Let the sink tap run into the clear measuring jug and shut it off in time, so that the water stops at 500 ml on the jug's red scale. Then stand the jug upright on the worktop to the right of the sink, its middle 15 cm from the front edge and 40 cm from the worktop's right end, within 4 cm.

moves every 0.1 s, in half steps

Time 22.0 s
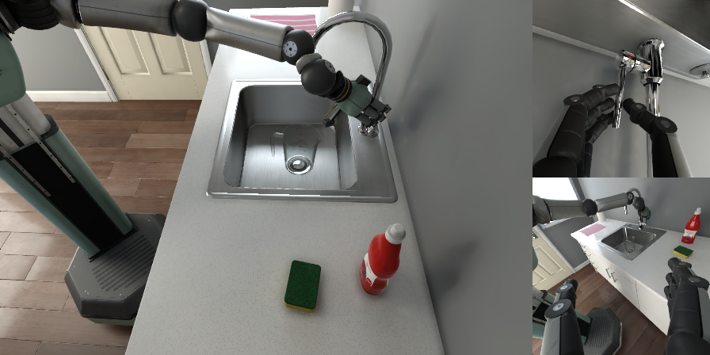C551 R375591305562537569571512430126t500425645i523574647m500574647r477574647e261590278 L566643418573564523470500595011t500511645i523489646m500482646r477492647e449591449

Lt500495500i500505500
Lt500500499i500505500
Lt500495498i500502499m500502500r500502499
Lt500487493i500506497m500506498r500506497
L497498501500498500500t500479489i500510495m500510497r500509496
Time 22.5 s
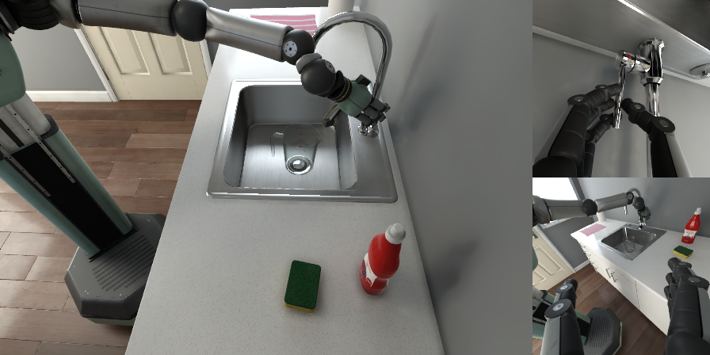C551 R375591305562537569571512430126t500425645i523574647m500574647r477574647e261590278 L566643418573564523470500595008t500509645i523491647m500483646r477496646e449591449

Lt500478487i500511494m500511496r500509495
Lt500479488i500513494r500508496
Lr500507497
hold
hold
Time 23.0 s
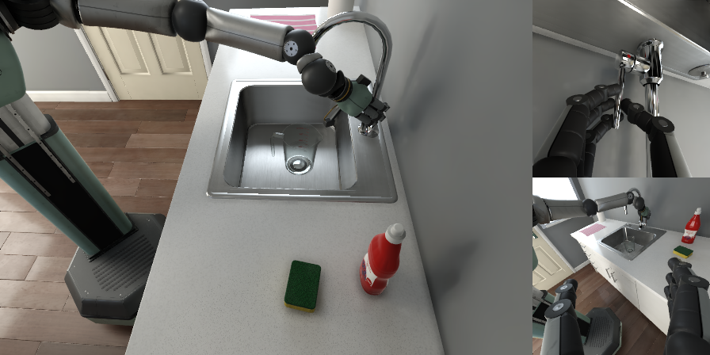C551 R375591305562537569571512430126t500425645i523574647m500574647r477574647e261590278 L566643418573564523469500595006t500507644i523491646m500484646r477498645e449591448

L489498499499500488500
L480500499498500477500
L472502502499500470500
L469506500499502466500
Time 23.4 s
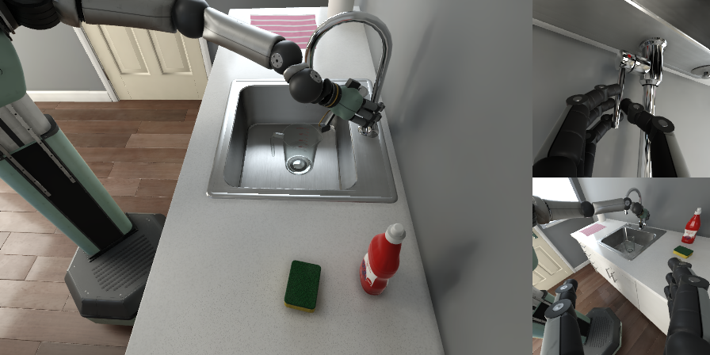C551 R375591305562537569571512430126t500425645i523574647m500574647r477574647e261590278 L564643418582552523470506595006t500507644i523491646m500484646r477498646e447593457

L467508500498500463500
L467512500497500461500
L469514500497500461500
L470516501498500463500
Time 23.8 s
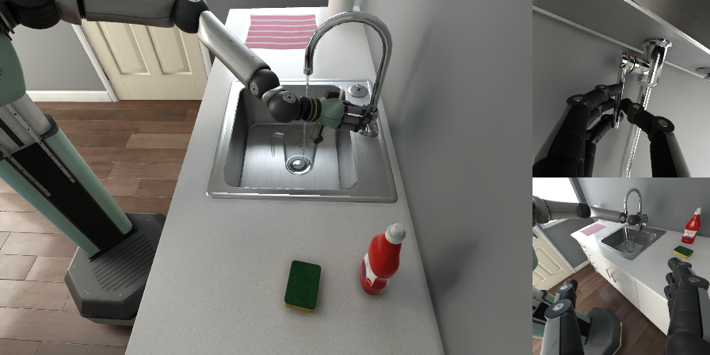C551 R375591305562537569571512430126t500425645i523574647m500574647r477574647e261590278 L558645419593528522473516595006t500507644i523492646m500484646r477498645e444594465

L475514501500500469500
L478512500500500473500
L486508497499502484500t500482490i500502499m500514495
hold
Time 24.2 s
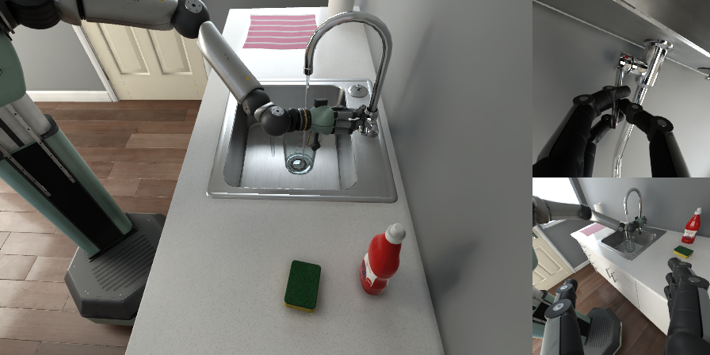C551 R375591305562537569571512430126t500425645i523574647m500574647r477574647e261590278 L556646419597514521476521595005t500505644i523503641m500482646r477498645e444596463

hold
hold
L494498495
hold
